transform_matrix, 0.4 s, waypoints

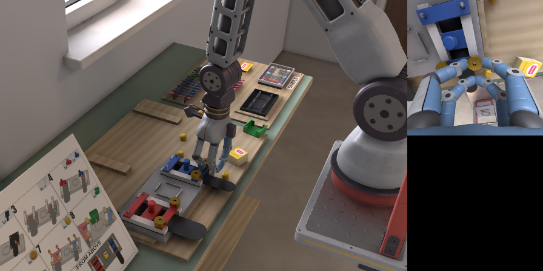R 628 -41 66, 1 0 -100, -17 -98 0, 17, tips 18 -17 145, 18 16 146, -18 5 145, -18 -4 145. Camera 245 1003 899, 30 -77 -56, -91 -40 6
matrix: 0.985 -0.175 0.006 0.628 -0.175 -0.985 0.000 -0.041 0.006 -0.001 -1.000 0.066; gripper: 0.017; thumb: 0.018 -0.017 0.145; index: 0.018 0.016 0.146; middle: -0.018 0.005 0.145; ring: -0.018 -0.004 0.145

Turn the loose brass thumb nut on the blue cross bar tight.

matrix: 0.960 -0.279 0.000 0.628 -0.279 -0.960 0.003 -0.038 -0.001 -0.003 -1.000 0.064; gripper: 0.003; thumb: 0.018 0.008 0.132; index: 0.017 -0.025 0.119; middle: -0.018 -0.032 0.117; ring: -0.018 0.032 0.117
